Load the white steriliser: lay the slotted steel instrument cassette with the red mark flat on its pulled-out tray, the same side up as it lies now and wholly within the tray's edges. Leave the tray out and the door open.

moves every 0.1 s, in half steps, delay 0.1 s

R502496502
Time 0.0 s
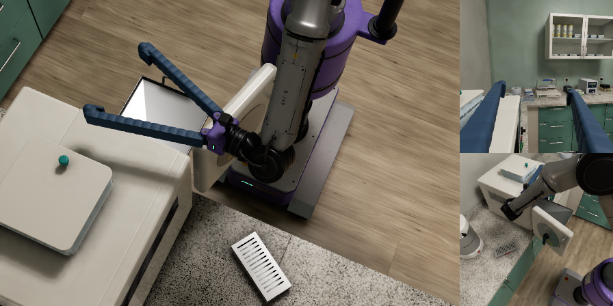C566 R446828441414507550551512585190e557745464

R508496499498498496500
R521498492499494490491
R540496484498486484500
R557496474498480478491
R570496465499474476500
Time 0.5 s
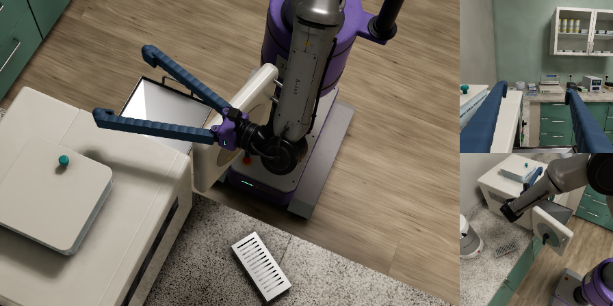C566 R452828438411515544546508589176e561741469

R579500458501470476489
R581500452502468478500
R580500448506468481489
R574502443508468485500
R570504443511466489491
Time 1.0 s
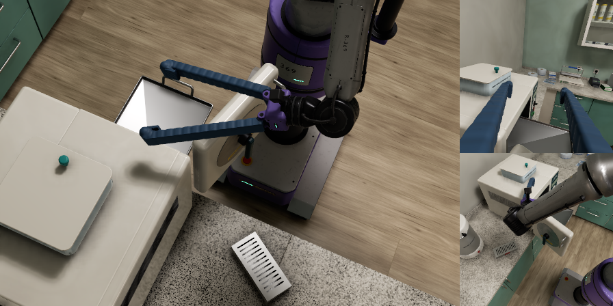C566 R473829425406530518519498598150e576729488

R564504444513464491500
R558506446513466491493
R552510447515466494500
R548512447515466494500
R543512450517464496500
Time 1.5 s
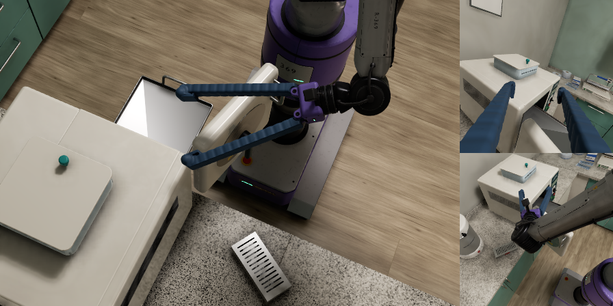C566 R489832410407535492486485598134e583724499

R543514452517464496500
R541516452516464498500
R541518452518464498497
R539518456518466500500
R539520456516464500500
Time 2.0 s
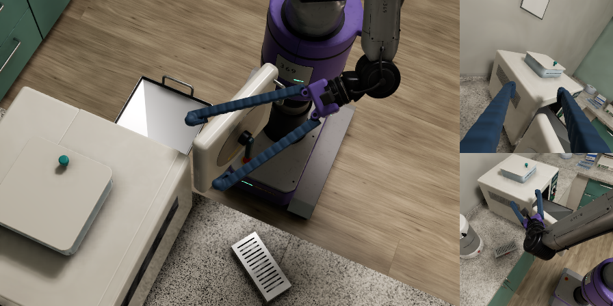C566 R500836397413539470457469585131e584722507

R539524454516464500500
R539524458516464502500
R539530458518464504500
R537534456516464504500
R533542455516464502500
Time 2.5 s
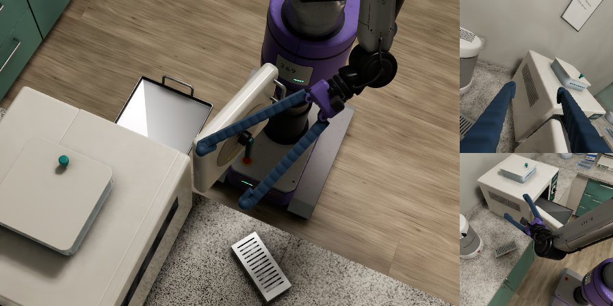C566 R511844385424542450435455561131e584720512

R533550457516462502500
R531562457516462502500
R528576459516464498500
R528586463517466492500
R527594471519466488500
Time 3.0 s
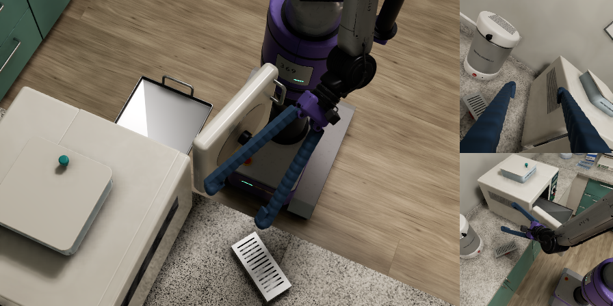C566 R519861373442550435421447530131e581722507

R526592479522468486500
R526584485524472482500
R523574488526474481500
R521562492526474481500
R519554494526476481500
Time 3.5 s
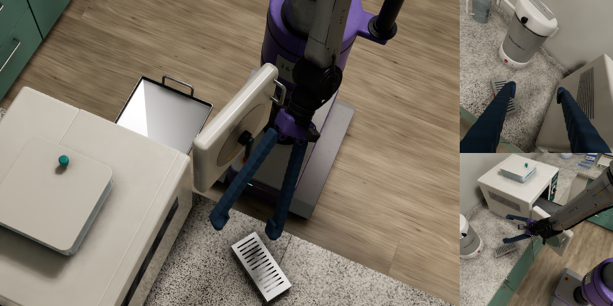C566 R526885368467570436410456498131e573724500

R519548494526476481500
R517542494524476480500
R515542495524476480500
R513540493522474480500
R513542495520474478500
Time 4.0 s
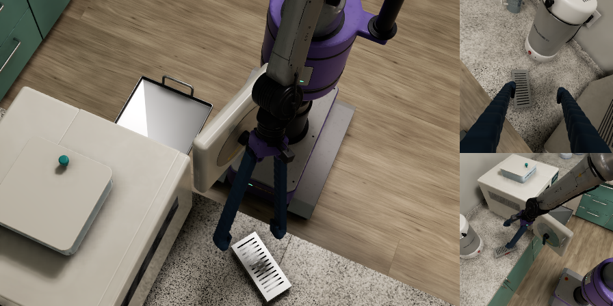C566 R530898366493586450408475469131e562728492

R508542497519476476500
R508544497516476478500
R508540497510480481500
R506536497505488486500
R506522499501494492500
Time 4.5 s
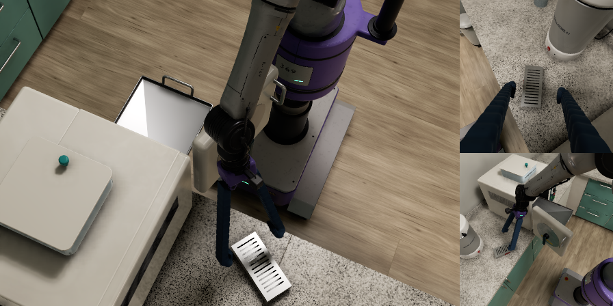C566 R532910365519592465414498448131e547739476

hold
hold
hold
R500498500
R504502498
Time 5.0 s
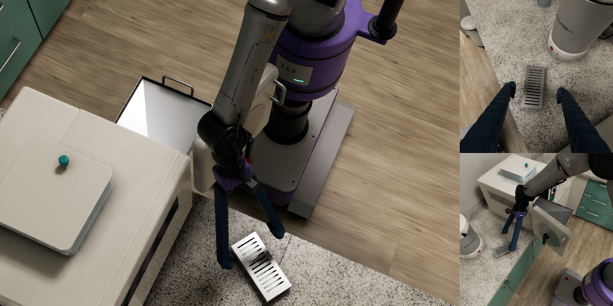C566 R532912365522591465415500447131e544742473

R517512496
R527528489
R534552479502498502500
R533568473
R525564474500498500500
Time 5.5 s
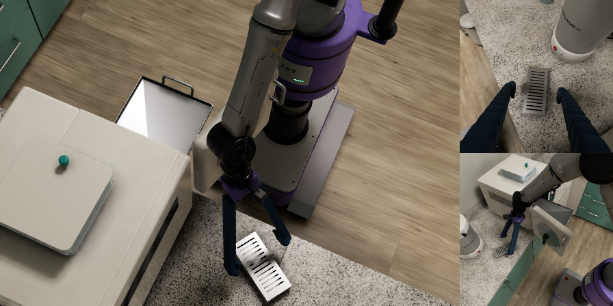C566 R538921361521592467416500446131e545745468

R514550481
R509534487
R509522491
R504508496
hold
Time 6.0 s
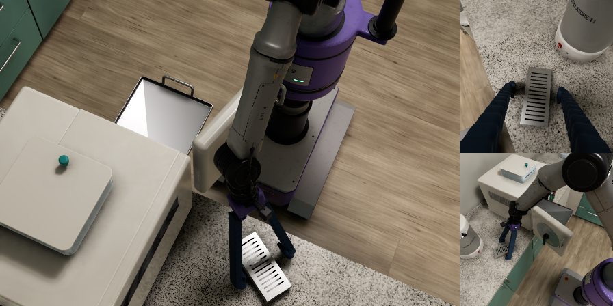C566 R542933357522592467416500446131e544753458

R500496502
R500496502498500500460
R500496502498500500460
R500496502500500500460
R502496502500500500460
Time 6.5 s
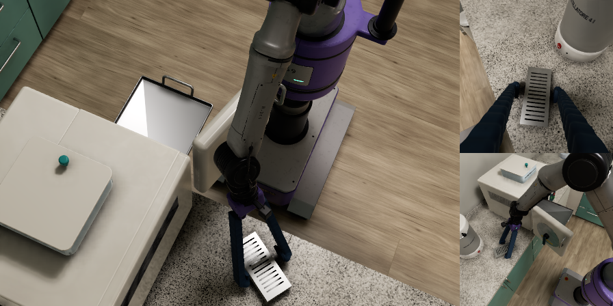C566 R541933357522591466416500446095e544753458

R502498500500500500460
R502498502500500500490
R502498502500500500490
R502498502500500500490
hold
